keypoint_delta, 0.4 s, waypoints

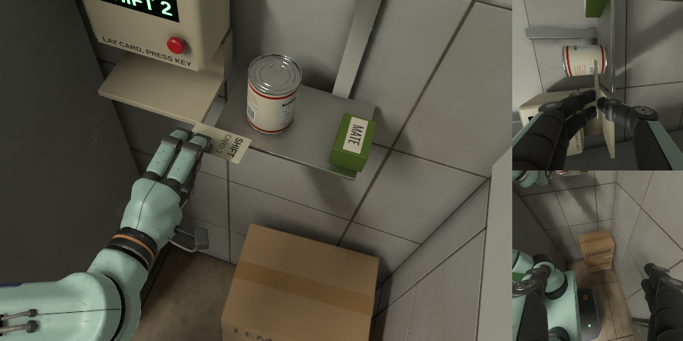R -118 608 -311, 33 67 66, 84 11 -53, 152, tips 0 -92 177, 15 90 178, -15 90 178. L -70 573 375, 33 17 93, -5 99 -16, 0, tips 0 10 175, 15 -10 178, -15 -10 178. Camera 1841, 4 86 51, 100 -4 0

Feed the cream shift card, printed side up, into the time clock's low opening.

R500499500500501500500500500 L409503532501518494502510498t500491496i500508496m500508497
